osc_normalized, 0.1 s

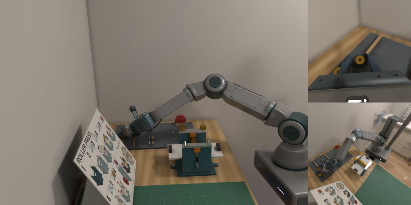R 766 -358 33, 47 -70 -55, -83 -55 0, 46. Base. Camera 790 1139 753, -11 -93 -35, -99 14 -4

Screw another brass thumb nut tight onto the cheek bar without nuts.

[0.004, -0.003, -0.011, 0.000, 0.000, 0.000, 0.16, 0.000, 0.000, 0.000]
